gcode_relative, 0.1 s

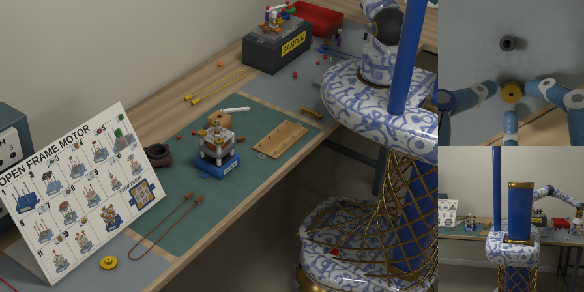R 312 -526 31, 1 0 -100, 38 -93 0, 37, tips 0 -26 146, 23 13 146, -23 13 146. Base. Camera -621 1702 1257, 49 -62 -61, -79 -62 0

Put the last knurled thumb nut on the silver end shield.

G91 G1 X-0.6 Y0.5 Z-2.3 A0.0 B0.0 C0.0 S36.8
